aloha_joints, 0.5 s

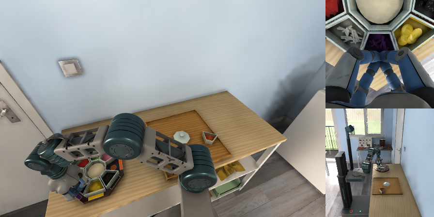R joints 20 -90 46 72 0 63 -109, 384 397 51, 0 0 -100, -100 2 0, 3, tips 0 -11 156, 11 0 157, 0 11 157, -10 0 156. Torso joints 542. Base. Camera 20 135 723, 71 -26 -65, -34 -94 0
[0.349, -1.568, 0.796, 1.252, 0.008, 1.094, -1.910, 0.02, 0.000, -0.011, 0.156, 0.011, 0.000, 0.157, 0.000, 0.011, 0.157, -0.010, 0.000, 0.156, 0.542, 0.000, 0.000, 0.000]

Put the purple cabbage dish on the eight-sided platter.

[0.349, -1.569, 0.803, 1.255, 0.009, 1.083, -1.911, 0.12, 0.000, -0.022, 0.157, 0.022, 0.000, 0.157, 0.000, 0.022, 0.157, -0.022, 0.000, 0.157, 0.542, 0.000, 0.000, 0.000]
